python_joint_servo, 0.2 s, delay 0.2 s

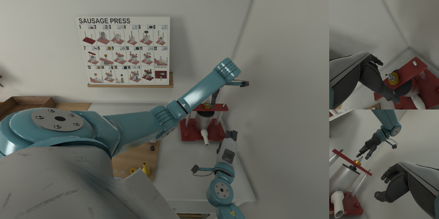R joints 24 -3 -63 81 -76 -44 98, 498 129 157, 77 34 -54, 55 6 83, 40, tips 15 19 124, 21 74 125, 4 74 125. L joints 53 11 -19 79 -10 -105 54, 598 295 227, -1 -1 -100, -63 -78 1, 69, tips 15 11 123, 15 -104 124, 6 -43 75. Torso joints 424. Base. Head 47 42. Camera 91 61 627, 50 54 -67, 74 -68 0
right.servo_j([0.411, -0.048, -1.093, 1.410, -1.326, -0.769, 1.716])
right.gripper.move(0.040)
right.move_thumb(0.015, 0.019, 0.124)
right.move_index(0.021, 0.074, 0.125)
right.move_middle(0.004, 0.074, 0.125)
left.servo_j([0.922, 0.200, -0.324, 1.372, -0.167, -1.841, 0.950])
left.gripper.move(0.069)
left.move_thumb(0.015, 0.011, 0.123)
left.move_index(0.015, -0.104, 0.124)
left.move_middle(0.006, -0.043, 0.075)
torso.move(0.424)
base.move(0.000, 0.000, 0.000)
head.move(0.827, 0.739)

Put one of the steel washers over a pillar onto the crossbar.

right.servo_j([0.410, -0.047, -1.092, 1.414, -1.323, -0.769, 1.712])
left.servo_j([0.716, 0.364, -0.240, 1.683, -0.079, -1.912, 0.909])
left.gripper.move(0.038)
left.move_thumb(0.015, -0.011, 0.113)
left.move_index(0.016, -0.079, 0.109)
